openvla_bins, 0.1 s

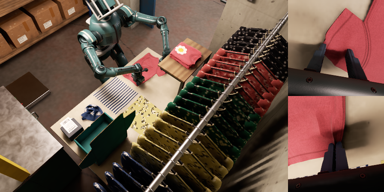R -51 -105 1830, -2 54 84, 75 57 -35, 3. L 181 -232 1910, -3 54 84, -76 -57 33, 40. Base. Camera 1501, 3 -54 -84

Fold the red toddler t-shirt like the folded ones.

128 128 128 128 128 128 0 128 129 129 128 128 128 93 128 128 128
